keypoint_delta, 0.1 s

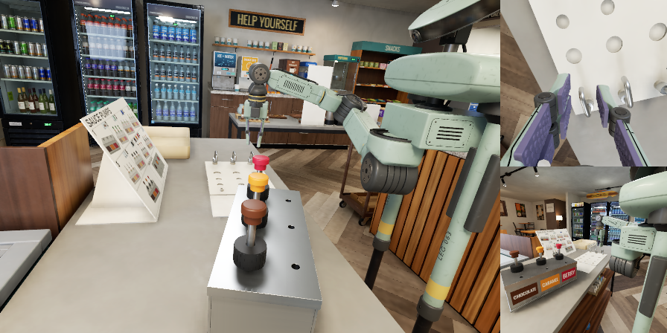R 34 259 1026, 1 100 8, -100 0 8, 28. Base. Camera 397, 3 34 94, 100 -8 0

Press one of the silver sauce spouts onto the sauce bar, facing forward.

R501514544496500512496500496 B500500500
